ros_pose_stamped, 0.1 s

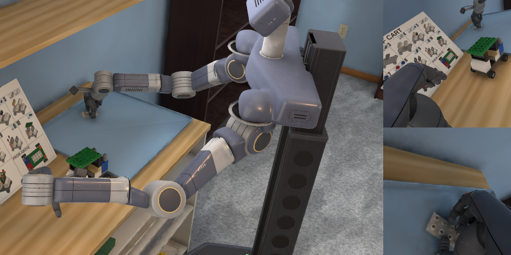R 632 -351 7, 1 -2 -100, 46 -89 3, 13, tips 17 27 106, 18 67 108, 7 43 74, -10 40 66, -22 39 60. L 583 336 170, -11 -33 -94, -50 83 -24, 96, tips 15 12 123, 21 -106 124, 4 -106 125, -13 -107 122, -28 -104 102. Base. Camera 258 1388 1098, -1 -85 -53, -99 -5 11
right_pose: {position: {x: 0.6320, y: -0.3507, z: 0.0071}, orientation: {x: 0.971, y: 0.238, z: 0.004, w: 0.012}}
right_gripper: {position: 0.0129}
right_thumb: {thumb_x: 0.0175, thumb_y: 0.0270, thumb_z: 0.1065}
right_index: {index_x: 0.0177, index_y: 0.0665, index_z: 0.1077}
right_middle: {middle_x: 0.0065, middle_y: 0.0432, middle_z: 0.0744}
right_ring: {ring_x: -0.0101, ring_y: 0.0403, ring_z: 0.0663}
right_little: {little_x: -0.0215, little_y: 0.0391, little_z: 0.0600}
left_pose: {position: {x: 0.5830, y: 0.3363, z: 0.1703}, orientation: {x: 0.246, y: -0.953, z: 0.151, w: 0.097}}
left_gripper: {position: 0.0960}
left_thumb: {thumb_x: 0.0151, thumb_y: 0.0120, thumb_z: 0.1231}
left_index: {index_x: 0.0211, index_y: -0.1057, index_z: 0.1242}
left_middle: {middle_x: 0.0040, middle_y: -0.1062, middle_z: 0.1253}
left_ring: {ring_x: -0.0125, ring_y: -0.1069, ring_z: 0.1215}
left_little: {little_x: -0.0281, little_y: -0.1044, little_z: 0.1022}
base: {forward: 0.0000, left: 0.0000, turn_left: 0.000}

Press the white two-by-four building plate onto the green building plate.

right_pose: {position: {x: 0.6320, y: -0.3508, z: 0.0064}, orientation: {x: 0.971, y: 0.238, z: 0.004, w: 0.012}}
right_gripper: {position: 0.0113}
right_thumb: {thumb_x: 0.0176, thumb_y: 0.0294, thumb_z: 0.1066}
right_index: {index_x: 0.0177, index_y: 0.0641, index_z: 0.1077}
right_middle: {middle_x: 0.0060, middle_y: 0.0432, middle_z: 0.0742}
right_ring: {ring_x: -0.0101, ring_y: 0.0403, ring_z: 0.0665}
right_little: {little_x: -0.0212, little_y: 0.0391, little_z: 0.0602}
left_pose: {position: {x: 0.5830, y: 0.3364, z: 0.1702}, orientation: {x: 0.246, y: -0.953, z: 0.151, w: 0.097}}
